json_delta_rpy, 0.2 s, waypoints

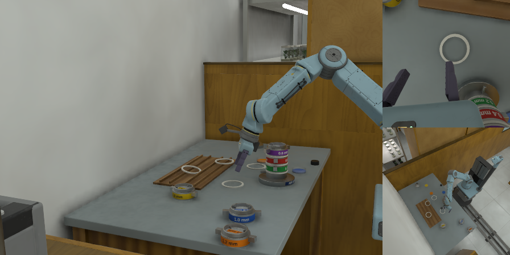R 631 144 91, 37 13 -92, 33 -94 0, 72. Base. Camera 182 1540 505, 40 -90 -19, -91 -40 -2

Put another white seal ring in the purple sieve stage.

{"arm": {"position": {"x": 10.1, "y": 14.4, "z": -31.8}, "rotation": {"roll": -0.7, "pitch": 2.0, "yaw": 0.5}}, "base": {"forward": 0.0, "left": 0.1, "turn_left": 0.0}}
